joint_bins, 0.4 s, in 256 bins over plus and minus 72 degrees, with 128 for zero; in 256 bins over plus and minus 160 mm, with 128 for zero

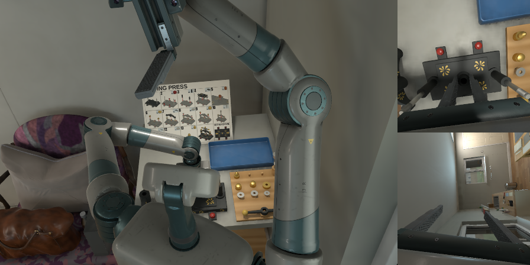R joints 144 -9 -47 63 51 86 53, -2 -6 1903, -93 -35 9, 1 -25 -97, 128. L joints 83 53 -103 119 -103 76 -80, 505 276 906, 0 0 -100, 53 -85 0, 34. Torso joints 782. Base. Camera -316 -307 2119, 63 41 -66, 49 -87 -7

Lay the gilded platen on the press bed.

128 128 128 128 128 128 128 255 129 128 128 129 129 129 128 47 128 128 128 128
